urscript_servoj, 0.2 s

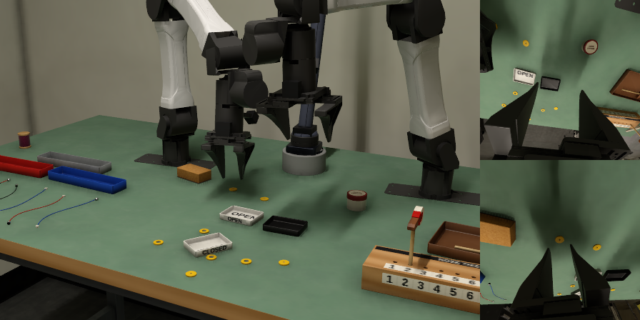R joints 55 -5 128 50 97 46, 189 -99 37, 18 3 -98, -15 99 1, 36. L joints 43 15 79 88 92 41, 264 84 158, 1 5 -100, 3 100 5, 75. Camera 1360 395 467, -88 -36 -30, -38 93 0
servoj([0.9603, -0.0816, 2.2255, 0.8665, 1.6982, 0.8049]) # right
rq_move(132) # right
servoj([0.7425, 0.2609, 1.3826, 1.5278, 1.6120, 0.7112]) # left
rq_move(0) # left

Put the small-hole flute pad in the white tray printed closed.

servoj([0.9662, -0.0665, 2.2608, 0.8106, 1.6996, 0.8043]) # right
